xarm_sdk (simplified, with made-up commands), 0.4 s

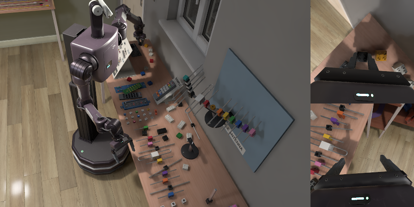R 436 -399 109, 45 -19 -88, -39 -92 0, 110. L -9 817 25, 4 28 -96, 99 -13 0, 30. Base. Camera 797 -1141 1448, -20 66 -73, 92 37 9
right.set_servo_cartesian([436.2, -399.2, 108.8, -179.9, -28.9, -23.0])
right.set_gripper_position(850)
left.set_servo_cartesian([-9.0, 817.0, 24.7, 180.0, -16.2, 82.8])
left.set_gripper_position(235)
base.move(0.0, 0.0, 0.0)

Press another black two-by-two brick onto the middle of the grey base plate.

right.set_servo_cartesian([436.4, -399.1, 108.8, -179.9, -29.0, -23.0])
left.set_servo_cartesian([-8.6, 816.0, 44.3, 180.0, -16.2, 82.7])
left.set_gripper_position(157)
base.move(-0.2, 0.1, 0.0)
